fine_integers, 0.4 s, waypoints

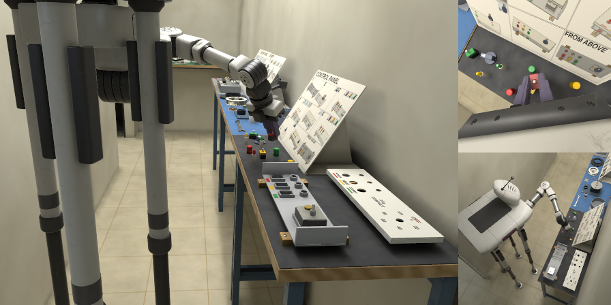R 545 -357 92, 45 -24 -86, -48 -88 0, 17. Base. Camera -611 -528 405, 91 25 -32, 27 -96 3
54517,-35661,9222,28197,-7221,7802,1701,0,0,0

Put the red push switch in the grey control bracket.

39650,-39315,9213,24879,-13062,6839,15,-1,-1,0
